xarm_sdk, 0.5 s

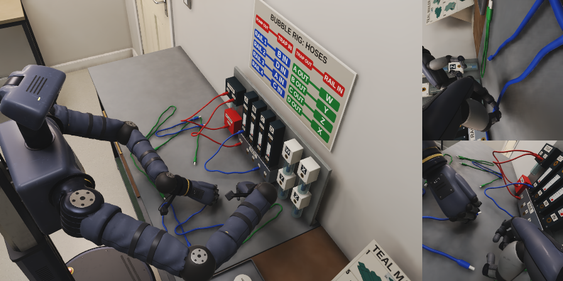R 553 -291 68, -14 6 -99, 42 91 0, 12, tips 17 28 106, 17 66 108, 7 44 74, -10 40 66, -22 39 59. L 513 -181 28, 67 30 -68, -40 91 0, 1, tips 16 -35 124, 16 -57 126, 7 -45 63, -10 -43 56, -22 -41 51. Base. Camera 48 -873 1157, 39 59 -71, 84 -55 0
right.set_servo_cartesian([552.8, -291.1, 68.2, -179.9, -9.0, 155.4])
right.set_gripper_position(105)
right.move_thumb(17.3, 28.1, 106.5)
right.move_index(17.4, 66.0, 107.7)
right.move_middle(6.6, 43.8, 73.7)
right.move_ring(-10.2, 40.1, 65.7)
right.move_little(-21.7, 39.3, 59.4)
left.set_servo_cartesian([513.1, -180.8, 28.0, 179.8, 47.2, -156.3])
left.set_gripper_position(6)
left.move_thumb(16.1, -35.4, 123.9)
left.move_index(15.9, -56.9, 125.5)
left.move_middle(6.7, -45.4, 62.6)
left.move_ring(-10.4, -43.0, 56.0)
left.move_little(-22.0, -41.5, 51.1)
base.move(0.0, 0.0, 0.0)

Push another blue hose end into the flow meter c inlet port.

right.set_servo_cartesian([540.6, -321.6, 41.6, -179.9, -9.1, 155.9])
right.move_thumb(17.6, 27.6, 106.4)
right.move_index(17.2, 66.0, 108.1)
right.move_middle(6.6, 43.9, 73.9)
right.move_ring(-10.3, 40.1, 65.8)
right.move_little(-21.4, 39.4, 59.4)
left.set_servo_cartesian([513.0, -180.9, 28.0, 179.8, 47.2, -156.3])
left.set_gripper_position(0)
left.move_thumb(18.0, -47.4, 119.8)
left.move_index(17.9, -45.0, 121.4)
left.move_ring(-10.6, -43.2, 55.7)
left.move_little(-21.6, -41.5, 51.0)
